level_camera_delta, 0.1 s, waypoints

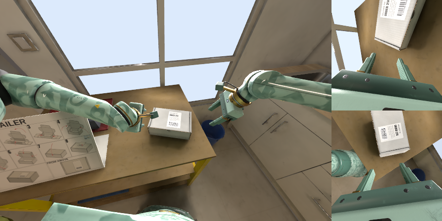R 207 377 325, -38 91 18, 15 -14 98, 70. L -111 413 345, 10 77 63, -12 64 -76, 60. Base. Camera 1386, 0 73 69, 100 0 0

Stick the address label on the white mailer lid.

done
